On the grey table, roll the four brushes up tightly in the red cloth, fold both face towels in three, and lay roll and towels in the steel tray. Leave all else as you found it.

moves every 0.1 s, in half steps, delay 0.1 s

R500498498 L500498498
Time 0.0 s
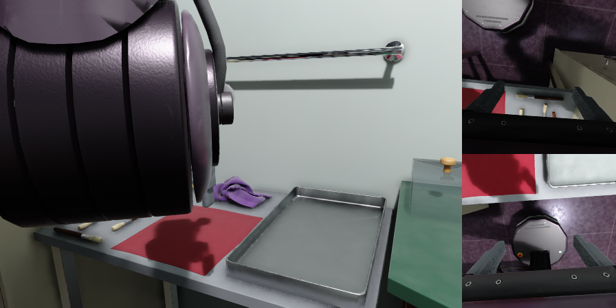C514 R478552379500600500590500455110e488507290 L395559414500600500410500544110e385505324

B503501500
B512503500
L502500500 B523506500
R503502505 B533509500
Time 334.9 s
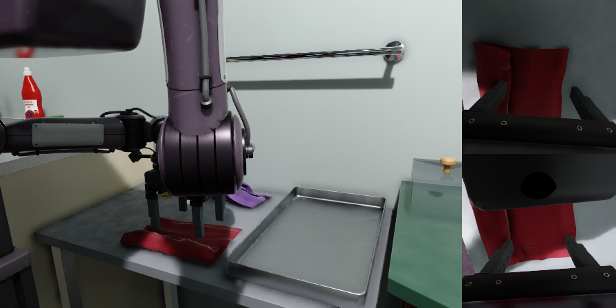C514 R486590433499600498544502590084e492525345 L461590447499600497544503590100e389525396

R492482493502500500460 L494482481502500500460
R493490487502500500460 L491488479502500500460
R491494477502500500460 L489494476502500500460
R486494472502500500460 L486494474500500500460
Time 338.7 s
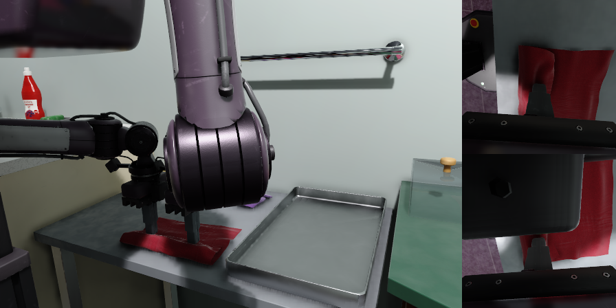C514 R478592418500600500545500590000e497524332 L453592430500600500545500590000e374523391

hold
L500500498
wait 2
R500502500 L500502502
R501504504 L501502504
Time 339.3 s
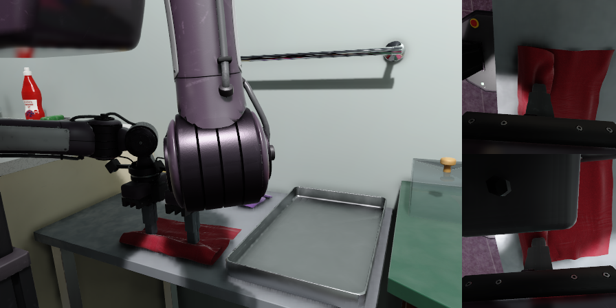C514 R478592418500600500545500590000e497524332 L453592430500600500545500590000e374523391

R501504506 L503502503
R503504503 L503502503
R503504503 L503502505
R503504505 L503502505
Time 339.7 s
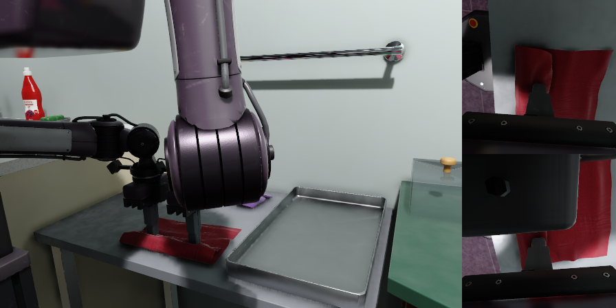C514 R479593419500600500544500590000e497524333 L453593431500600500545500590000e374523391

R501504506 L503502503
R501502504 L501502504
R500500502 L500500502
hold
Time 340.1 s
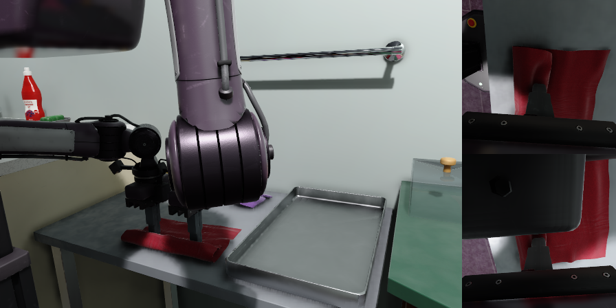C514 R479594420500600500545500590000e497524334 L454594433500600500545500590000e375524392

hold
hold
R500500500 L500500500
R503500503 L501502504
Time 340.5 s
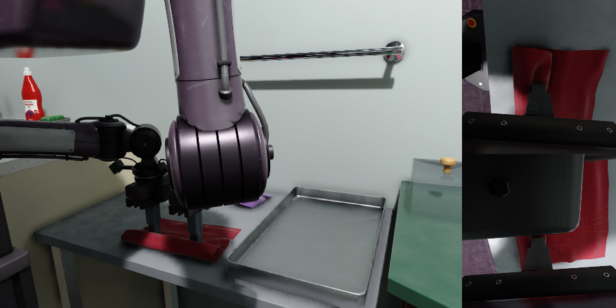C514 R479594420500600500545500590000e497524334 L454594433500600500545500590000e376524392

R503500505 L503504505
R503502505 L503504505
R503502505 L503506505
R503502505 L501506506
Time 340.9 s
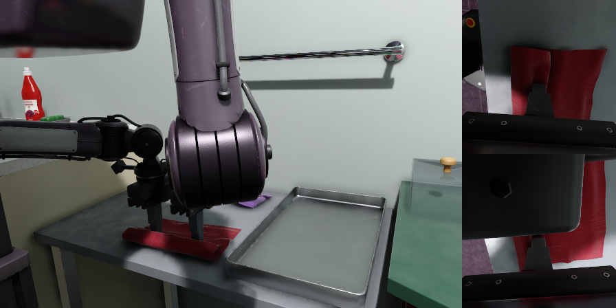C514 R480594422500600500545500590000e497524335 L455594434500600500545500589000e377524393

R503502505 L501504506
R504502507 L502504508
R504502507 L504502507
R503502505 L504502507
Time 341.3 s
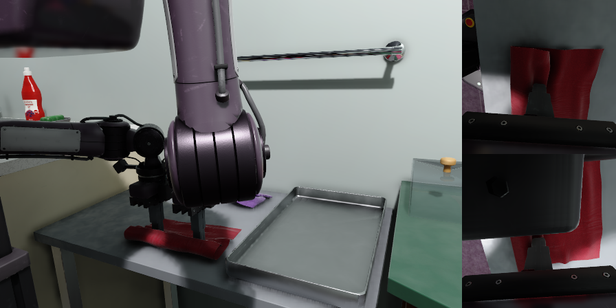C514 R481594423500600500545500590000e496524337 L455594435500600499545500589000e378524393

R503502505 L502502508
R503502505 L501502506
R501502504 L501502504
hold
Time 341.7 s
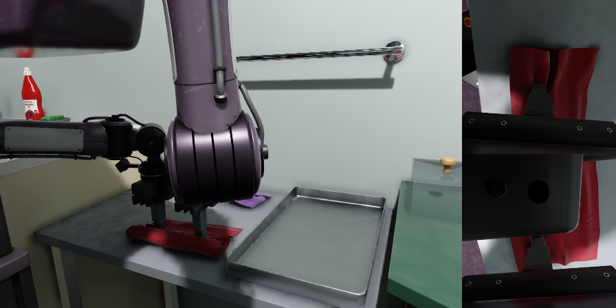C514 R481594424500600500545500590000e496525338 L456594437500600500545500589000e379525393

hold
hold
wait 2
R500498500 L500500500
R500496498 L500498500
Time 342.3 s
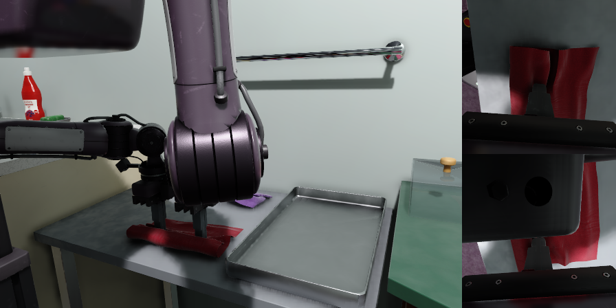C514 R481594425500600500545500590000e496525338 L456594437500600500545500589000e379525394

R500496498
L498498498
hold
hold
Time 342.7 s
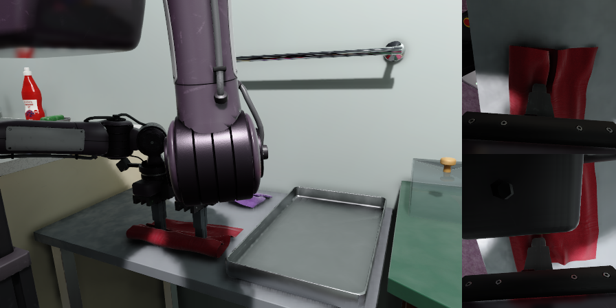C514 R481593425500600500545500590000e496525338 L456594437500600500545500590000e379525394

hold
hold
R503498505498500500534 L503498505500500500534
R505498511 L506496511
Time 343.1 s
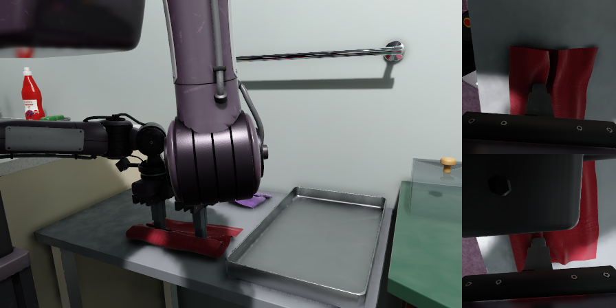C514 R481593425500600500545500590000e496525338 L456594437500600500545500590000e379525394

R505498513 L507496513
R505496513498500502540 L507496513498500500540
R505498513498500502540 L507498513498500500540
R507500515498500500540 L507500513498500500540
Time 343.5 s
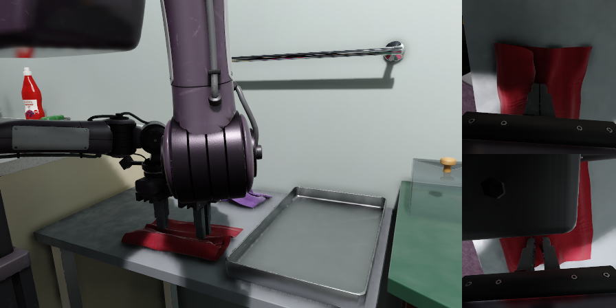C514 R483593428499600499544502590019e494525341 L458593440500600499545501589007e382525394

R507500515496500501540 L507500513496500501540
R507500513496500501527 L507500515496500501539
R504500509 L505502511
R503502505498500502500 L504502507498500502512
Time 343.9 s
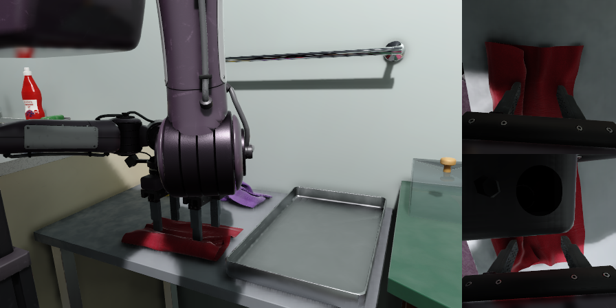C514 R484593431498600496545504589075e492525345 L459593443499600496545504589065e387525395

R503502503495500503500 L501500504495500503500
R500502502493500504500 L500502500493500504500
R500504500491500504500 L500504498491500504500
R500504498491502504503 L500504498491500504500
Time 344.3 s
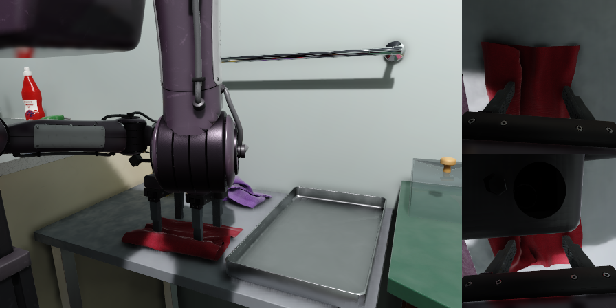C514 R485594432496600492544509589075e490525349 L460594445497600493544508589077e391525396

R500504498491500504500 L500504498491500504500
R500504498493500504500 L500504500493500506500
L500502500
R500500498498500500500 L500502498498500500500
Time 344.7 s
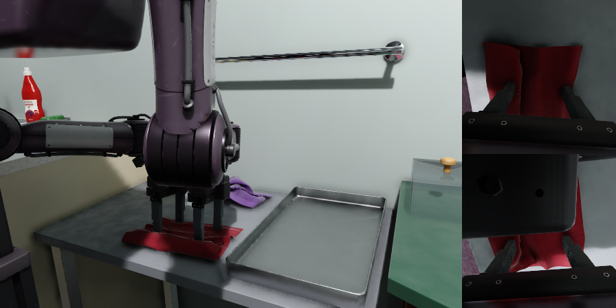C514 R485595432493599486544516588075e487525353 L460595445493599486544516588077e396525396

R498500498500500500497
hold
hold
R500500498500500500496
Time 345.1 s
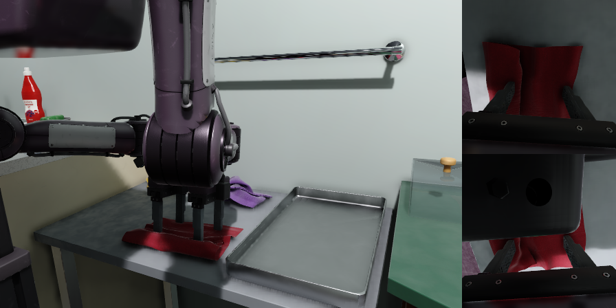C514 R485595432493599485544517588078e487525353 L460595445493599485544517588077e397525396

R500500498500500500509
hold
hold
hold
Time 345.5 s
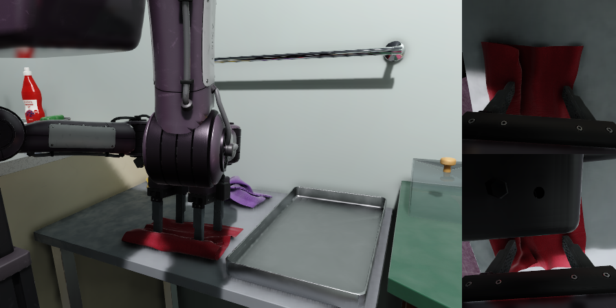C514 R485595432492599485544517588074e487525353 L460595445493599485544517588077e397525396

L498500498
R500502498
R500502498500498500500 L498502498
R500502500500498500505 L498502498500500502505
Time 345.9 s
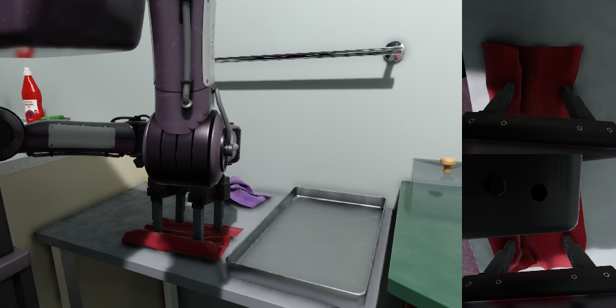C514 R485596432492599485544517588077e487525353 L460595445493599485544517588077e396525396

R500504500 L500502500
R500504502502500500506 L500502502502500500510
R503504503 L501504504
R503504503500500500505 L501504506502500500505
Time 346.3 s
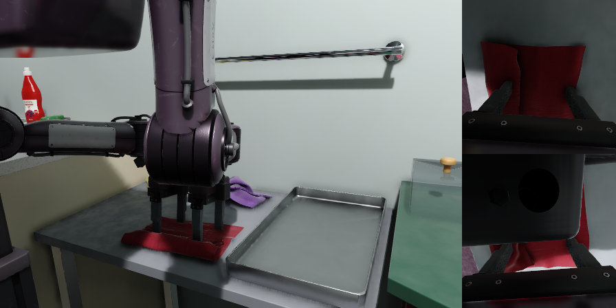C514 R485596432493599486544516589087e488525353 L460595445493599486544516588086e396525397

R503504503502500500500 L501504506
R503504503502500500504 L501504504500500500504
R503502503 L501504504500500500500
R503502503
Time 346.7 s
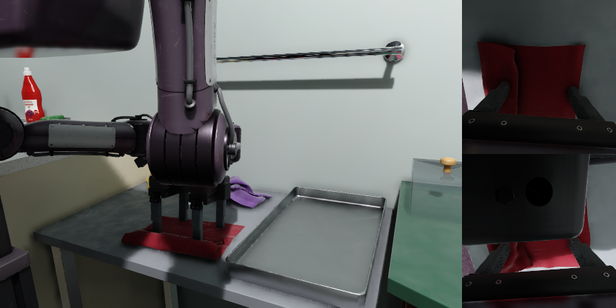C514 R485596433493599487543515589095e488525354 L461596446494599487544514589095e396525398

L498504502500500500500
hold
hold
hold
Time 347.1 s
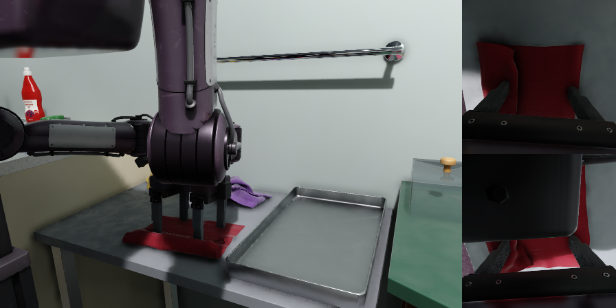C514 R486596434493599487543515589095e488525354 L461596447494599488544514589095e396525398

R502498500 L498498498
R502494500 L498494498
hold
R500496498502500498500
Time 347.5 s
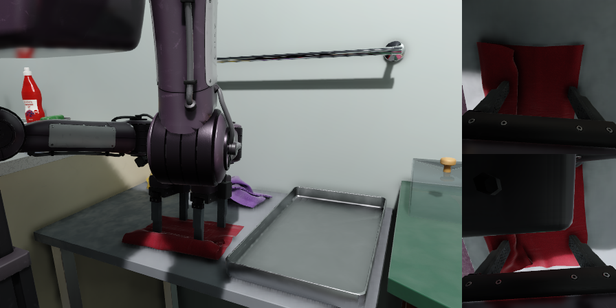C514 R486595434493599487544515589095e488525354 L461595447494599487544514589095e396525398

hold
hold
R497488495502500500490 L497486495502500500490
R494476489 L496476491
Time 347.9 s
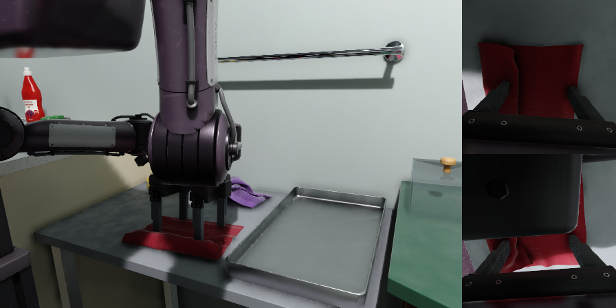C514 R486595434494599487544514589095e488525354 L461595446494599487544514589095e396525398

R492476483502502500500 L493474485504500499500
R492482481504502499500 L492480481503500497500
R489488478505500497500 L489488478505500497491
R488492474505500497493 L488492474505500497500
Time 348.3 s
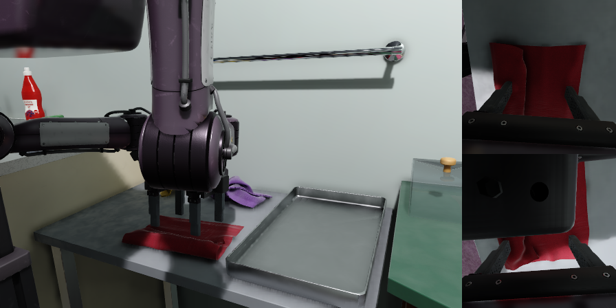C514 R485591432494599489544512589094e487525349 L460591444494599490544512589085e393525394

R485494470505500497500 L485494470507500496500
R484496467507500496500 L484496467507500496500
R483496467507500496500 L484498467507500496500
R484498473507500496496 L488498472507500496497
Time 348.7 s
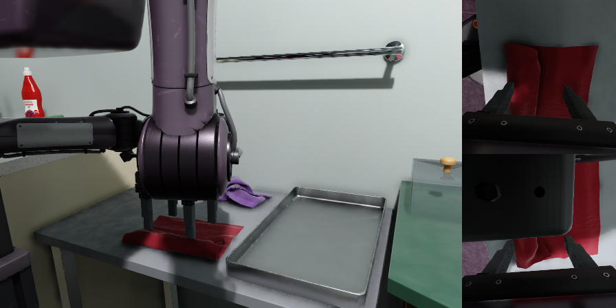C514 R482589426497600494545507589080e489525340 L457589439497600494545506589079e384525390

R489504480509500496500 L489502478507500496500
R492510483509500496500 L490510482509500496500
R493512487511500495500 L493514487511500495500
R494514489511500495500 L494514491511500494497
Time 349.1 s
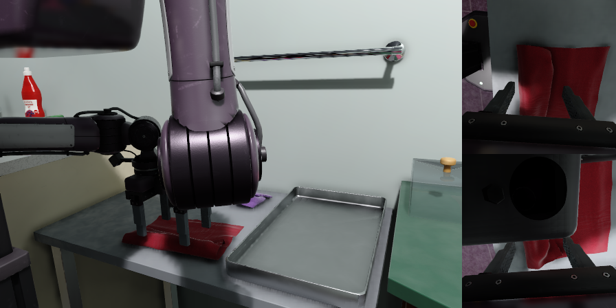C514 R479590421500600500545500589076e496524333 L454589433500600500545500590076e375524392

R496514493509500496500 L496514493509500494500
R499514494507500496497 L497514495507500496500
R499512496505500497500 L498512498505500497500
R500510498505500497500 L500510498505500497500
